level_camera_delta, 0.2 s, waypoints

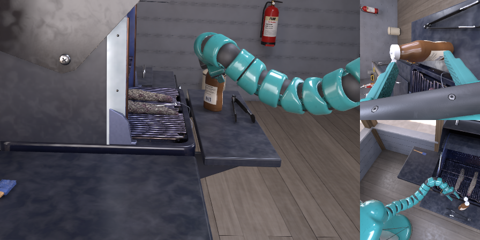R 153 355 1556, 27 50 82, 28 78 -57, 77. Camera 543, 2 33 94, 100 -6 0

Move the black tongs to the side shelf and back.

R510512498501509516502
